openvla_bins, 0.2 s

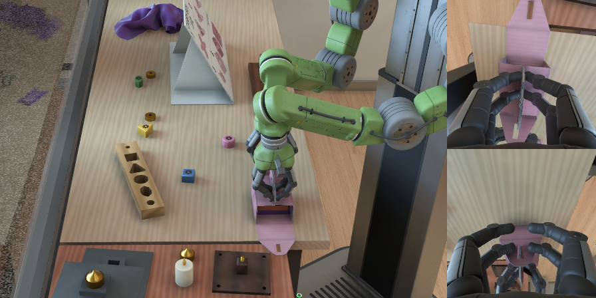R 121 36 1899, -3 93 37, 100 2 3, 18, tips 18 -17 130, 18 17 130, -18 17 131, -18 -18 131. L 123 106 1801, 5 81 59, -99 11 -7, 0, tips 18 10 141, 18 -6 141, -18 -8 141, -18 7 142. Base. Camera 1175, 3 -82 -57

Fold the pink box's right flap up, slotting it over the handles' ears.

128 128 127 128 128 128 36 128 128 128 128 128 128 128 128 128 128 128 128 128 128 128 128 128 128 0 128 128 128 128 128 128 128 128 128 128 128 128 128 128 128
